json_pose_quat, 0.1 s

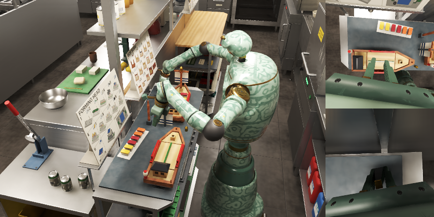R 632 -355 908, 40 8 -91, 20 -98 0, 23. L 424 398 1177, 25 -5 -97, -18 -98 0, 24. Base. Camera 67 1542 2081, 22 -79 -57, -97 -26 -2
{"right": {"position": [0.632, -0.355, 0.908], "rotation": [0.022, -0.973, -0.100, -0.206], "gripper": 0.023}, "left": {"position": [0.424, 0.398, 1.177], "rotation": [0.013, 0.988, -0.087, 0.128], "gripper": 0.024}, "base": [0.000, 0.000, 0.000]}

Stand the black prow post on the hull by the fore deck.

{"right": {"position": [0.630, -0.355, 0.913], "gripper": 0.013}}
